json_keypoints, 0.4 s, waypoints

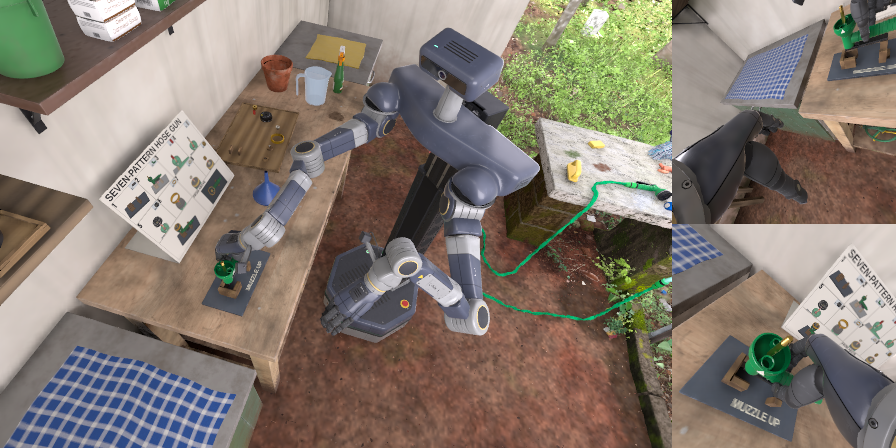R 686 -22 103, -1 0 -100, 70 -71 0, 20, tips 16 30 124, 24 65 125, 7 65 125, -10 43 56, -22 42 51. L 490 277 172, 0 0 -100, -100 0 0, 96, tips 15 12 123, 21 -106 124, 4 -106 125, -13 -107 122, -28 -104 102. Base. Camera 749 499 982, -38 -47 -80, -86 50 11
{"right": {"points": [687.2, -21.7, 222.7, 672.4, -7.8, 102.7, 700.5, -36.4, 102.7], "thumb": [15.7, 29.7, 124.1], "index": [24.2, 64.6, 125.5], "middle": [6.5, 65.0, 124.8], "ring": [-10.3, 43.0, 55.6], "little": [-21.9, 41.7, 50.7]}, "left": {"points": [490.3, 276.9, 292.4, 432.0, 276.7, 172.5, 548.0, 276.7, 172.3], "thumb": [15.1, 12.0, 123.1], "index": [21.1, -105.7, 124.2], "middle": [4.0, -106.2, 125.3], "ring": [-12.5, -106.9, 121.5], "little": [-28.1, -104.4, 102.2]}, "base": [0.0, 0.0, 0.000]}

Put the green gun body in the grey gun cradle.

{"right": {"points": [684.5, -25.8, 209.9, 675.4, -14.1, 90.1, 693.1, -32.1, 89.7], "thumb": [18.1, 50.7, 117.1], "index": [22.6, 54.0, 122.4], "middle": [6.2, 54.5, 121.1], "ring": [-10.6, 43.4, 55.3], "little": [-21.4, 41.2, 51.5]}, "left": {"points": [490.1, 276.7, 292.4, 431.9, 276.6, 172.5, 547.9, 276.6, 172.4]}, "base": [-0.2, -0.1, 0.000]}
